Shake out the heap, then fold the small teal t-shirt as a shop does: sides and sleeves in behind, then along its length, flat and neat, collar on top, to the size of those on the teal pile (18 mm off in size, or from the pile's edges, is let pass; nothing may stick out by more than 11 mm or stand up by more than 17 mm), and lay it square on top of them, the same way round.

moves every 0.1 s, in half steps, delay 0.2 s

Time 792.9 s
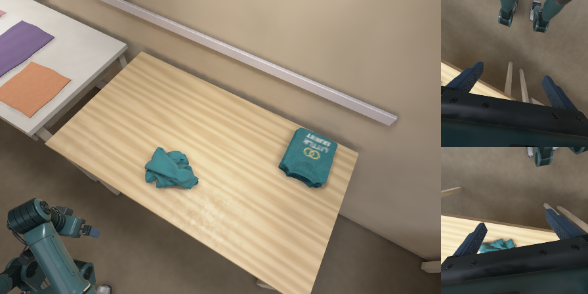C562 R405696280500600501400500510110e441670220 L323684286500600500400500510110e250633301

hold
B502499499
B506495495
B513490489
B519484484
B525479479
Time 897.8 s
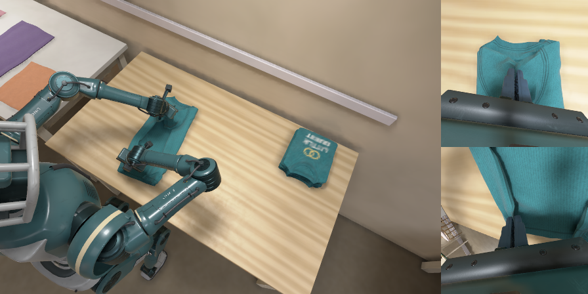C562 R410754358449584520578554469002e501679319 L455746430513582556579526444003e383667389

R510508497e508502490 L517526493504506506500
L505510498
hold
hold
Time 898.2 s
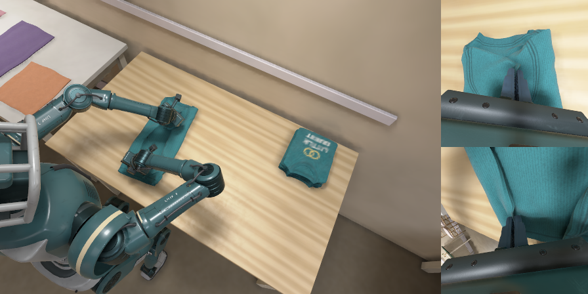C562 R412756357447582521576557469002e503679316 L460752428512581558574532441003e387673386

hold
hold
hold
R503500497 L505502498
R508502496 L510504495
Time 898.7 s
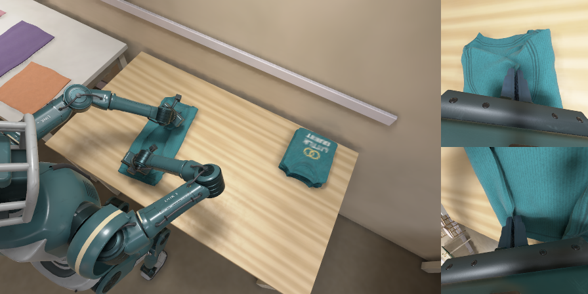C562 R412756357447582521576557469002e503680316 L460753428512580558574532441003e387673386

R510502495 L513504492
R510502495 L513504494
R510502495 L513504494
R510502495 L511502493e506516496
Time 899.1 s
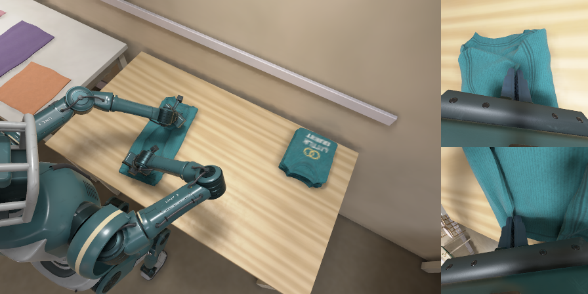C562 R414756356447582521576557469002e504679315 L462753427512580558574532441003e389675384

L506502496
hold
L502500501
hold
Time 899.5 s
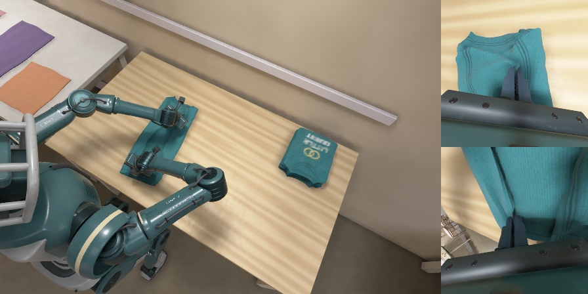C562 R415757356447582521576557469002e505679314 L463754426512581558574532441003e390677383

hold
hold
R503498499500500500511 L500498500500500500511
R504494499499500502519 L500498500500500500519
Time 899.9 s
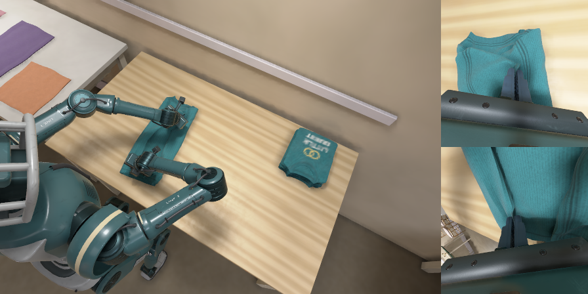C562 R415757356447582521576557469002e505679314 L464754426512580558574532441003e390677383

R507490498 L500496500
R508488496500498500509 L500496500500500500507
R508488496 L501492498
R510486497 L499486496
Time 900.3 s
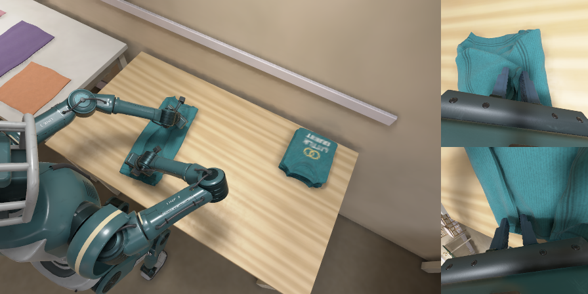C562 R416755355446582521576558470024e506678312 L464753426512580558574532441026e390677383

R510482495 L501480492
R510476495499500497500 L500478489
R510474495 L498476487
R510474495499500497500e506474494 L498476487
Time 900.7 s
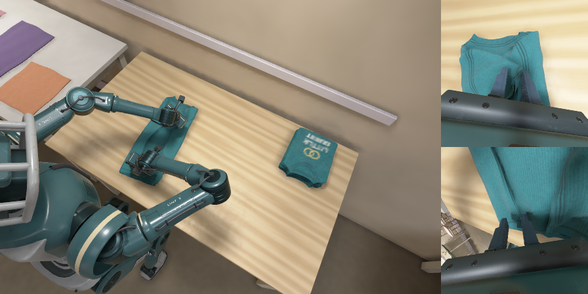C562 R418751354447582521576557470024e507675310 L464749424512580558574532441026e389674384

R510476495499500497500 L498476487
R514474496499500496536 L496474488500502500534
R528464499502490488500 L482464496496510499500
R542454500505480480500 L470452502493518495500
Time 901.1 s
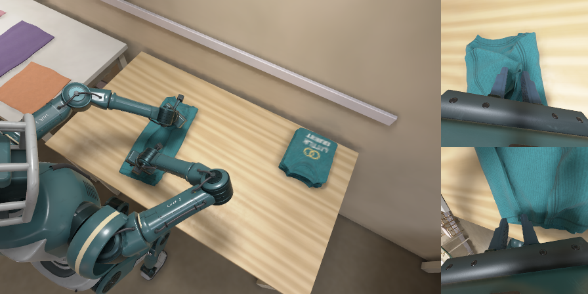C562 R421746354449584520578555469029e509670308 L463744422512580558574532440026e388669385

R550450503508476477500 L463448504492522493500
R552450503510476478500 L461448503492524493500
R554448504512476477500 L461448503490524492500
R552450503512478479500e505458468 L461448503489524494500
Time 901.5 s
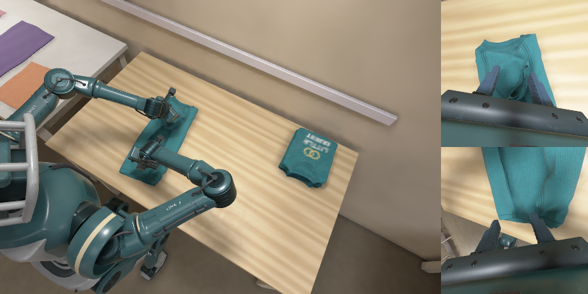C562 R430737354458589518588545483060e510662305 L457735422523582552566526430058e378662391

R551450505514478479500 L461448503489522494500
R551450505514478479500 L461448503489522496500
R551448505516480480500 L463448504489522496500e429476509
R550448507517480483500 L461448503491524497500
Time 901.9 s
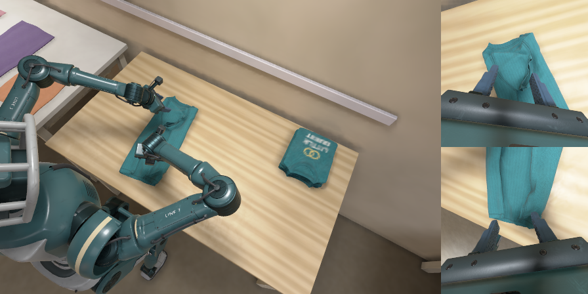C562 R441726355469593522595531503060e512654297 L448724422535584541554518418060e360655397

R551448505517480483500 L461448501490524499500
R551448505516482484500 L459448502488522498500
R550448507518482485500 L459448502488522498500
R550448509520482486500 L457448502489522500500
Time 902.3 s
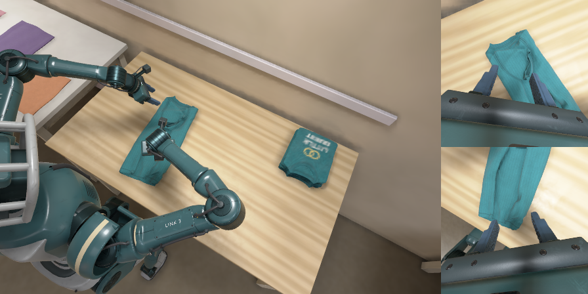C562 R453714357478593531596515522060e514649285 L439711423543586526538509408060e342651398

R550448507519482488500 L459448502489522502500
R547452506519484490500 L461452501489522500500
R528470504511490493500 L476472502494514500500
L491492501
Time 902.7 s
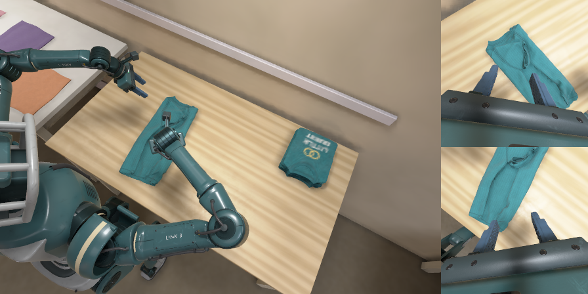C562 R463704358482590541594504534060e516650276 L431701423546588513524502403060e334651398

L500500500499500502500
hold
R500500500
R497504501500502500540
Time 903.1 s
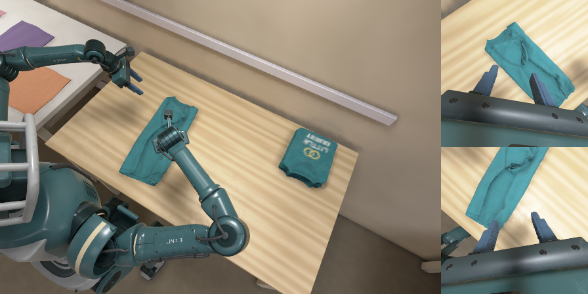C562 R465701359482589543593501537060e516650273 L429699423546588510520500402060e331651398

R482522502492512497540e491480531
R467542503483520494540
R458550504479524493537
R459552502477526494500
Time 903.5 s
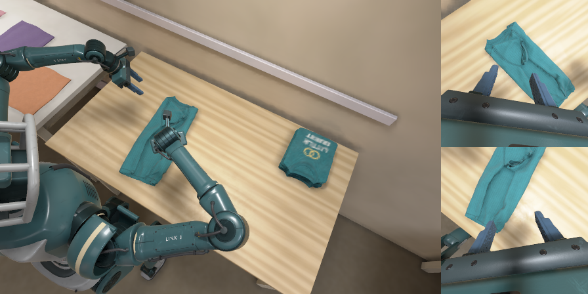C562 R461706359487591539595501530082e514647279 L429699423546588510520500402060e331651398

R460552501477526494500
R457550502478526496500
R455550501477526498500
R455550501477526498500
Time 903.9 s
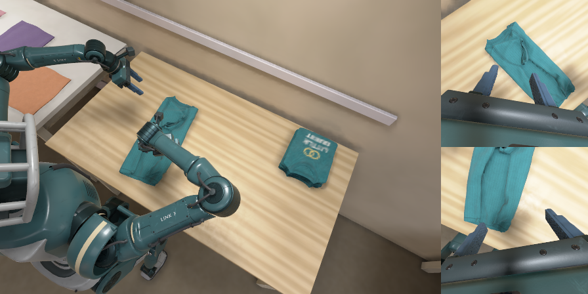C562 R452717359497597523599501511110e508644298 L429699423546588510520500402060e331651398

R455550501477524498500e457504574
R455548501478524501500
R453548500478524503500
R454550499477524505500
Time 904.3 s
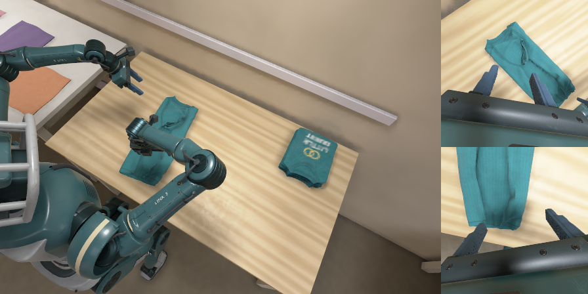C562 R443728359501600506600500492110e499645314 L429699423546588510520500402060e331651398

R453550500479526505500
R453550500479526505500
R451548500478524507500
R455548501478522507500
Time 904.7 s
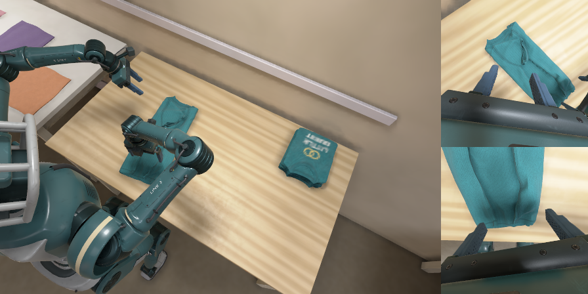C562 R433738359497599490596500474110e491653326 L429699423546588510520500402060e331651398

R472542501488514504500
R490536499497506503500
R500534500
R502534501
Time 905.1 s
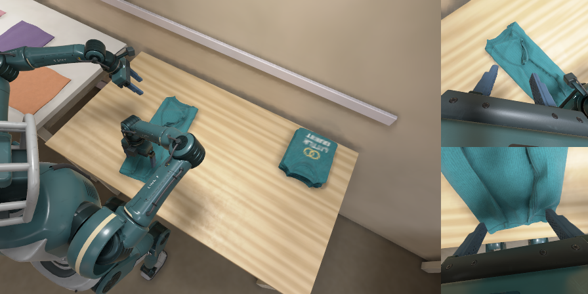C562 R427748359492598480593500463110e486661332 L429699423546588510520500402060e331651398

R500534500
R500532500
R500524500
R499514502
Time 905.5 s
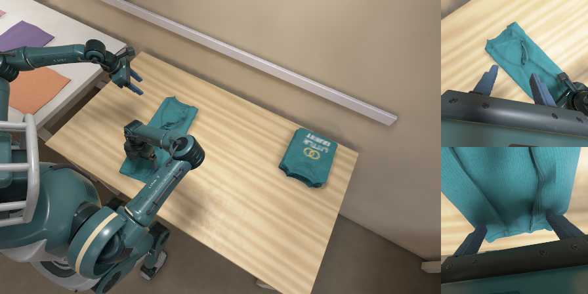C562 R427755359492598480593500463110e486665333 L429699423546588510520500402060e331651398

R500508500
R500508500
R500508500
R500508500
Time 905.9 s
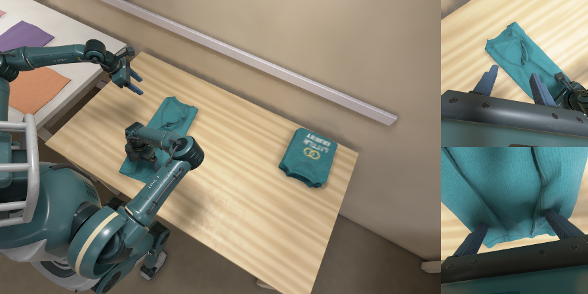C562 R427757359492598480593501463110e485667333 L429699423546588510520500402060e331651398

hold
R500502500
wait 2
R496500494
R491500490500502500500
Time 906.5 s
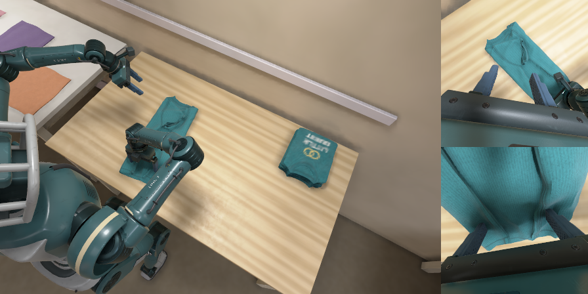C562 R427758359492598480593501463110e485668333 L429699423546588510520500402060e331651398

R489500490
R489500490500502500500
R489502488
R489502488500502500500
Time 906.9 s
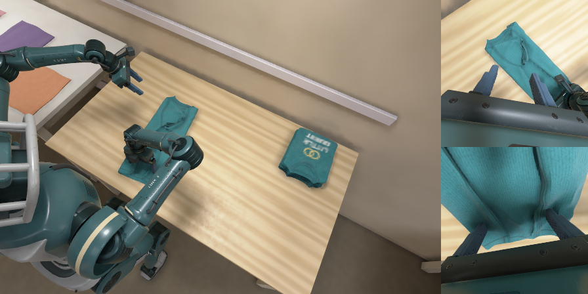C562 R424758357491598480592501462110e485667333 L429699423546588510520500402060e331651398

R489500488
R489500488500502500500e495490502
R489500490
R489500490500502500500
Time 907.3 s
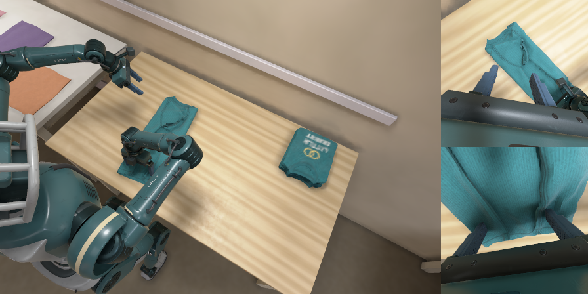C562 R422758354491598481592500460110e484666334 L429699423546588510520500402060e331651398

R489500488
R491500488500502500500
R494500494
hold
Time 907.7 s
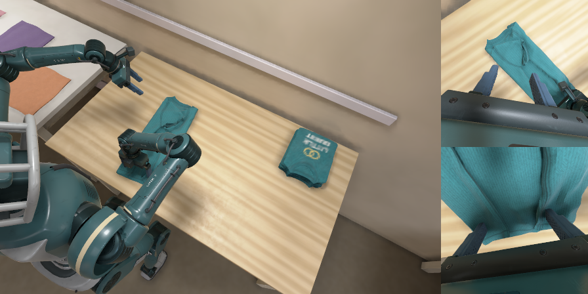C562 R420758352491598481591500459110e483666334 L429699423546588510520500402060e331651398

hold
hold
R498490499501500498490
R499478497503500497500
R499472497505500498500
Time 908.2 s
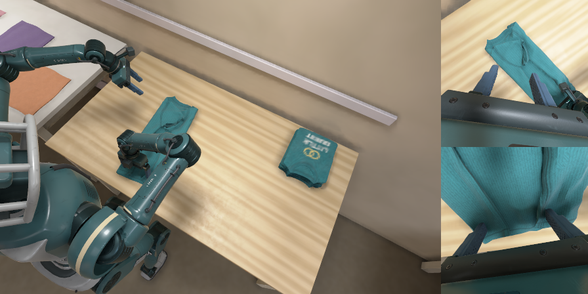C562 R420758352491598481591500459110e483665335 L429699423546588510520500402060e331651398

R499474497504498499500
R499482497504486499500
R499492496506472502460
R500498494508464503460
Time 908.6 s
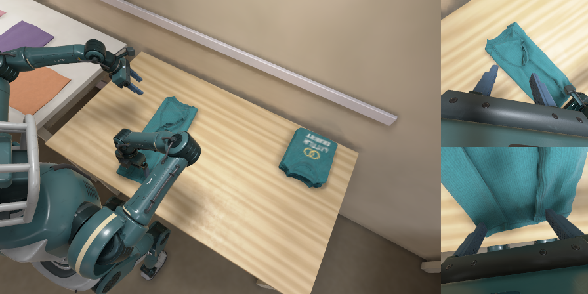C562 R419753351492598484592501461102e483661334 L429699423546588510520500402060e331651398

R500498494508464503460
R501498492506464502462
R498498493506464502500
R498498493506464502500
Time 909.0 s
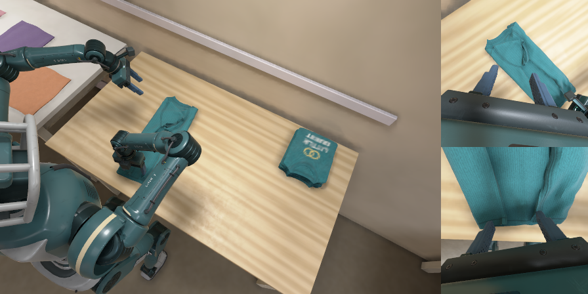C562 R419752350494599488599504485068e483660333 L429699423546588510520500402060e331651398

R498498493506466502500
R501498492506464502500
R501498492504464501500
R500498494504464499500
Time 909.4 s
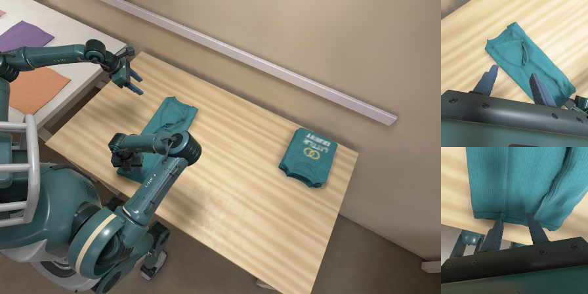C562 R419751348496599491599505512044e484660333 L429699423546588510520500402060e331651398

R498498493506464500500
R498498493506464500500e497488501
R501496492504466499500
R500496494504466499500
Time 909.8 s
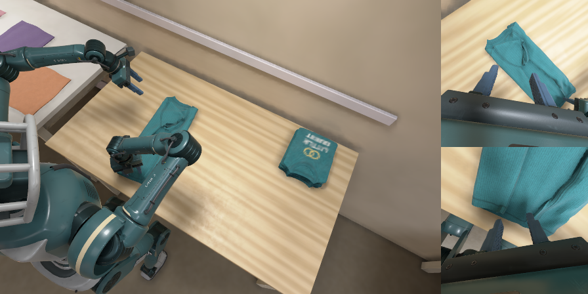C562 R419751347497600494592505538044e483658333 L429699423546588510520500402060e331651398

R498498493504464499500
R498498493505464498500
R498498493505464498500
R499498491503464497500
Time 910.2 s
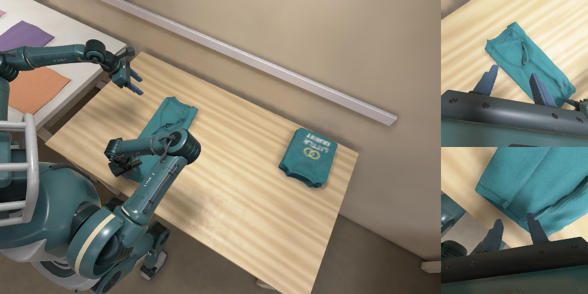C562 R419750345499600498579503561044e483657333 L429699423546588510520500402060e331651398

R499498491503464497500
R500498494503464497500
R500498494503466497500
R499508496503476499500
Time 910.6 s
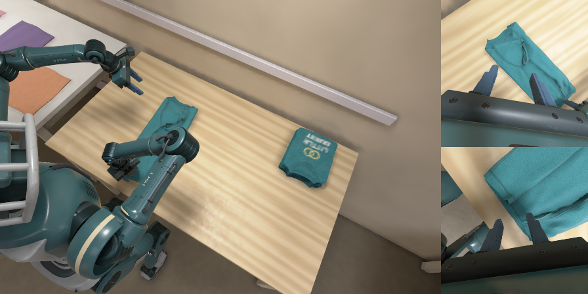C562 R419750343501600501560499580044e481655334 L429699423546588510520500402060e331651398

R498518499503486499500e494504506
R500524500503492499500e491508507
R500522500503492499500e491510507
R500522500500492500500e494512506
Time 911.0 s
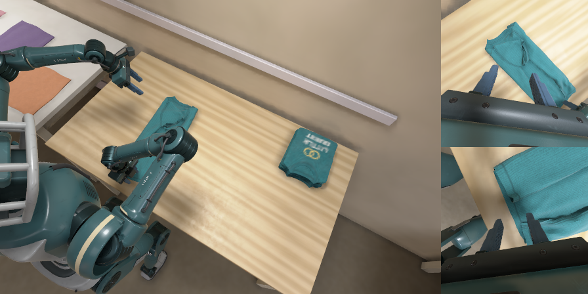C562 R419752342502600504546496589044e480656335 L429699423546588510520500402060e331651398

R500522500500494500500
R499520502
R500516500
R500514500
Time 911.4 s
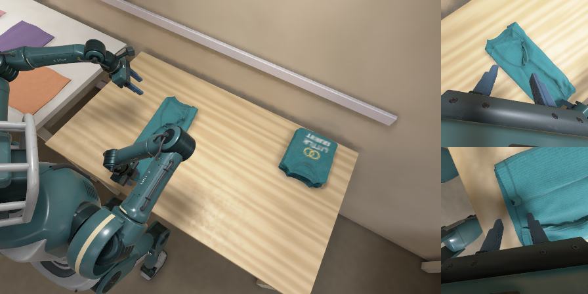C562 R418757342502600504541496591044e479659336 L429699423546588510520500402060e331651398

R500512500
hold
hold
hold
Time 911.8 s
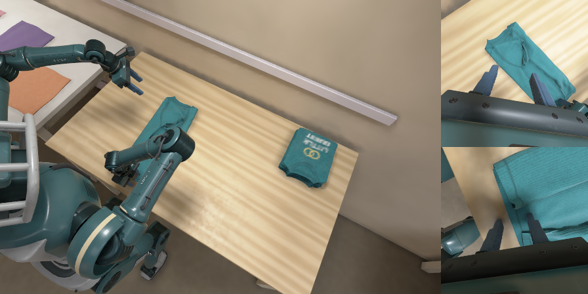C562 R419760342502600504541496591044e478661337 L429699423546588510520500402060e331651398

R501500503500500500493
R504500506500500500486
R504500508
R504500508500500500493
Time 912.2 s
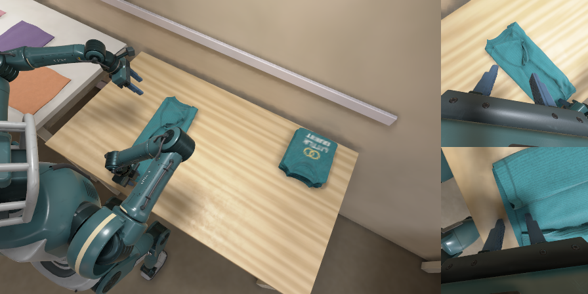C562 R419760343502600504541496591030e479661336 L429699423546588510520500402060e331651398

R504500508
R504500508500498500490
R504500508500500500490
R504500508500500500493
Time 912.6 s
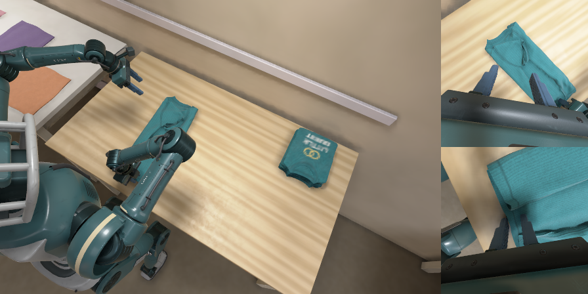C562 R420760345502600504541495591014e479660336 L429699423546588510520500402060e331651398

R505500510500500500493
R505502510
R504502508
R501502503500500500495
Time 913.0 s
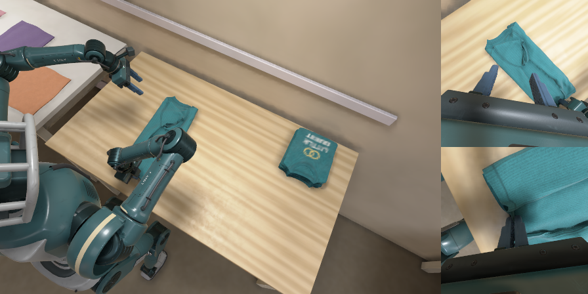C562 R421760347502600504541495591003e480660336 L429699423546588510520500402060e331651398

hold
hold
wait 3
R496498499497500501500
R493494495495502502500
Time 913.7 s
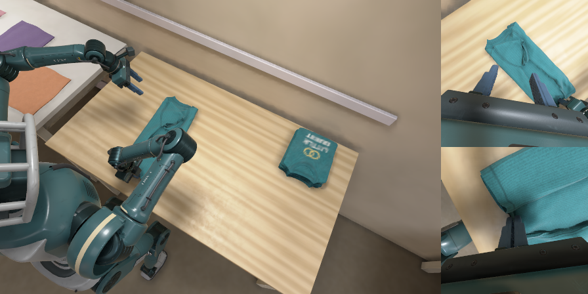C562 R421760347502600504541495591002e480660336 L429699423546588510520500402060e331651398

R494492494493504502500
R494492494492504504500
R489496490492502506500
R483500483490502505500
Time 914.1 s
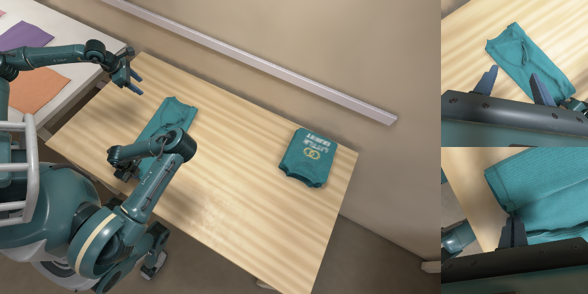C562 R419758346500600500543500590002e480660335 L429699423546588510520500402060e331651398

R479500482488504504500
R477500481487504506500
R479500480487504506500
R479500480489504507500
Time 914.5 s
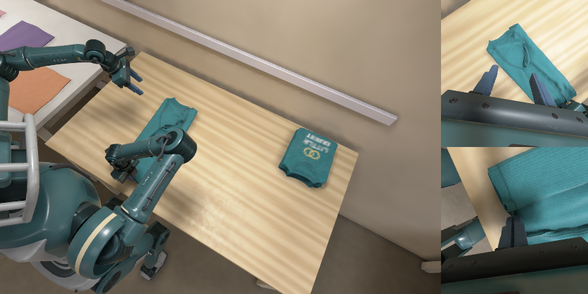C562 R415758342496600492545509589002e480663336 L429699423546588510520500402060e331651398

R479500480489504507500
R479500480487504506500
R479500480487502506500
R479500482489502507500e497508503
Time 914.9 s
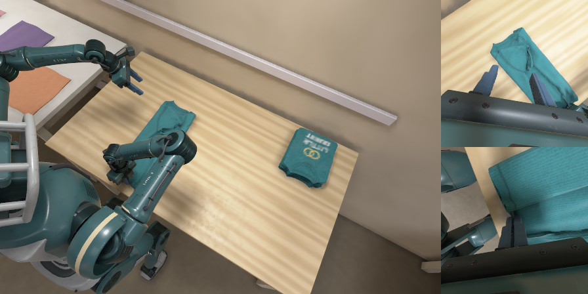C562 R411758338491598484547518586002e479666337 L429699423546588510520500402060e331651398

R477500481488504509500
R479500482487504506500
R479498480487504506500
R479498480489504507500
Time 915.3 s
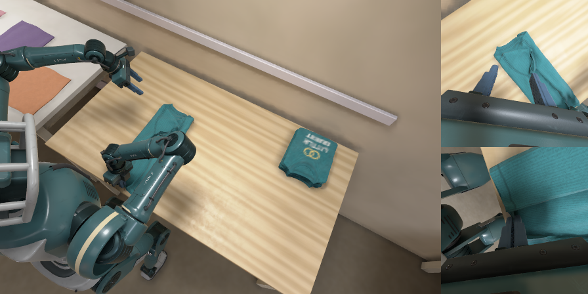C562 R406758334486596476548528583002e479668337 L429699423546588510520500402060e331651398

R479500480489504507500
R481500483489502507500
R487500489
hold
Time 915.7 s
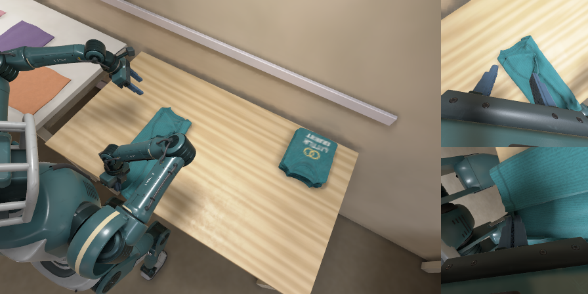C562 R402757330481593468548537580002e478672337 L429699423546588510520500402060e331651398

R500500500499502502500
hold
hold
R497500497
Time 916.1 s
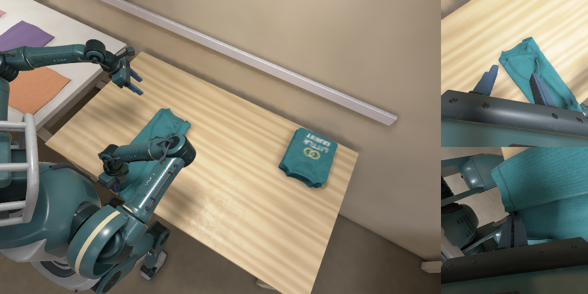C562 R402757330480592468548538579002e479673337 L429699423546588510520500402060e331651398

R496500494
R496502494
R495502496
hold
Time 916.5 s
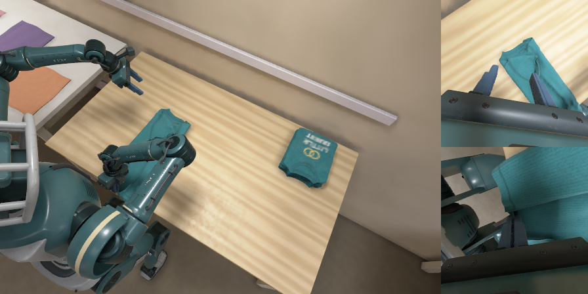C562 R401758329480592468548538579002e478673337 L429699423546588510520500402060e331651398

hold
hold
R500500500500500500512
hold
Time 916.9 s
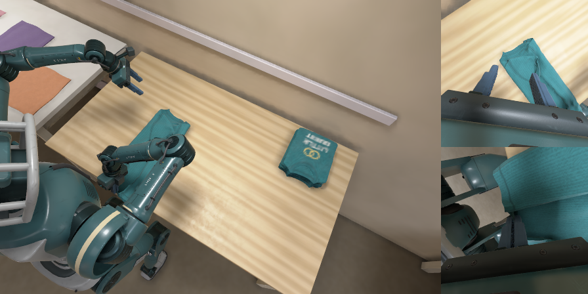C562 R401758329480592468548538579002e478673338 L429699423546588510520500402060e331651398

R500498500
hold
R500500500500500500510
R501498498
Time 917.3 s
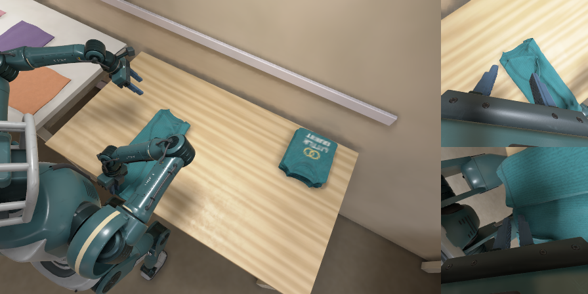C562 R401757329480592468548538579014e478673338 L429699423546588510520500402060e331651398

R501496498501500498505
R500494500
R499488502
R504478506
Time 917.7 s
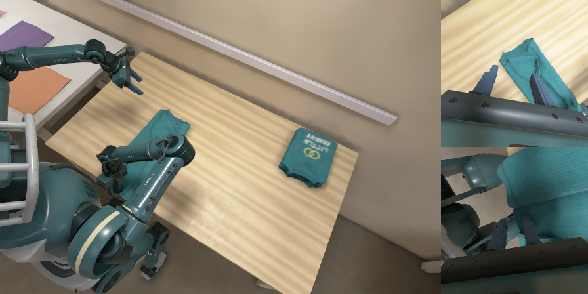C562 R401757328481593468548538579028e478672338 L429699423546588510520500402060e331651398

R508470507
R508466507503500499500
R507466509503500499503
R507466509503500499500
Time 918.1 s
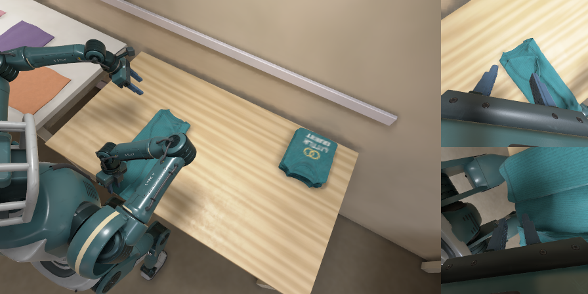C562 R402751330481593469548537579028e480668337 L429699423546588510520500402060e331651398

R509464512503502499513
R518464515502512494500
R527462520503526491500
R532462524504534489500
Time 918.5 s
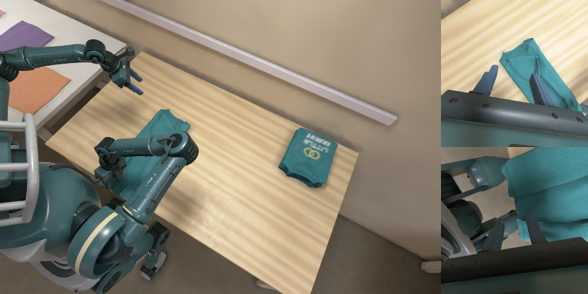C562 R404743333482594471552534578044e482663335 L429699423546588510520500402060e331651398

R534460525504536489500
R534460525503536491500e523454472
R534460525505536491500
R534462525505536493500
